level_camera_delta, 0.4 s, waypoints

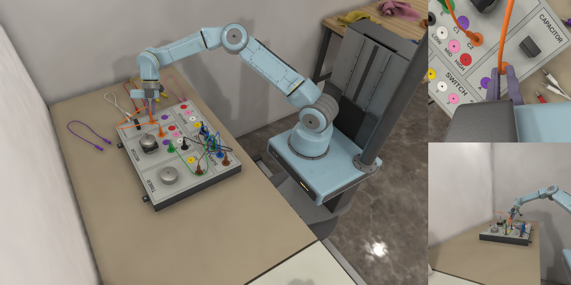R -257 822 904, -3 83 -56, -100 -2 2, 11. Base. Camera 918, -1 74 67, 100 2 0

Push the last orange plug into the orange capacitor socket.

R500510500500500500489 B500500500
